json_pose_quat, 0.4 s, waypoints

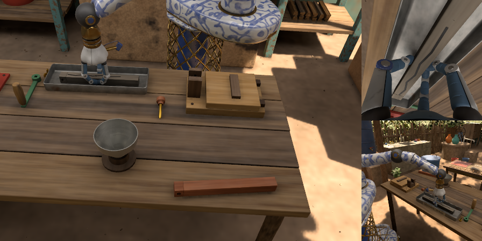R -60 -624 782, 0 0 -100, 70 -71 0, 20, tips 0 -26 146, 5 13 140, -5 13 140. Base. Camera 796 -1110 1543, -47 52 -71, 71 71 5
{"arm": {"position": [-0.060, -0.624, 0.782], "rotation": [0.001, -0.925, -0.380, 0.001], "gripper": 0.020, "thumb": [0.000, -0.026, 0.146], "index": [0.005, 0.013, 0.140], "middle": [-0.005, 0.013, 0.140]}, "base": [0.000, 0.000, 0.000]}

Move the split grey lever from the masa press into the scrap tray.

{"arm": {"position": [-0.060, -0.624, 0.780], "rotation": [0.001, -0.925, -0.380, 0.000], "gripper": 0.021, "thumb": [0.000, -0.027, 0.146], "index": [0.006, 0.014, 0.140], "middle": [-0.006, 0.013, 0.141]}}
